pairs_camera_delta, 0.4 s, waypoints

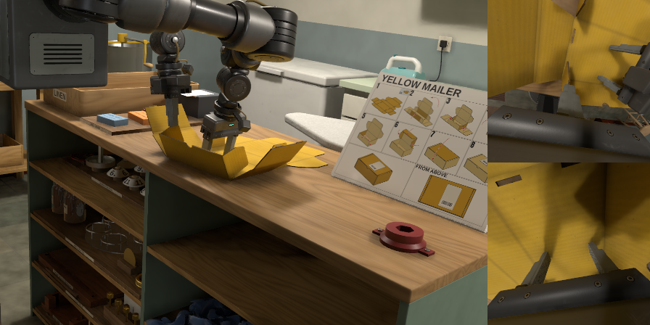R -73 -11 1544, -23 88 41, -67 16 -72, 73. L -185 -107 1557, 5 98 17, 73 8 -67, 0. Base. Camera 454, 8 -95 -29

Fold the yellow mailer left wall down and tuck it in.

R: position x=-2 y=+10 z=+3 rotation rx=+0.2 ry=-0.6 rz=-0.1 grip=+1 | L: position x=+69 y=-30 z=+67 rotation rx=+4.1 ry=-1.0 rz=+4.4 grip=+26 | base forward=+0 left=+0 turn_left=+0.0
